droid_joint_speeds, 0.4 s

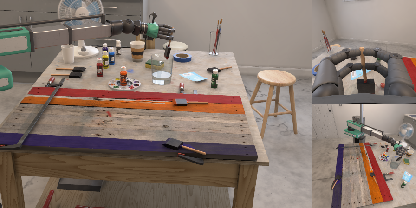R joints -79 158 183 -61 -21 152, 319 1018 266, 48 86 -18, 87 -49 0, 2, tips 19 -13 127, 18 6 128, -18 8 127, -18 -11 127. Torso joints 759. Camera 1855 -496 874, -67 61 -42, 67 75 3

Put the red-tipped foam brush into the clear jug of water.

[0.00, 0.000, 0.000, -0.02, 0.00, 0.01, 1.00, 0.000, 0.000, 0.000, 0.000, 0.000, 0.000, 0.000, 0.000, 0.000, 0.000, 0.000, 0.000, -0.101]
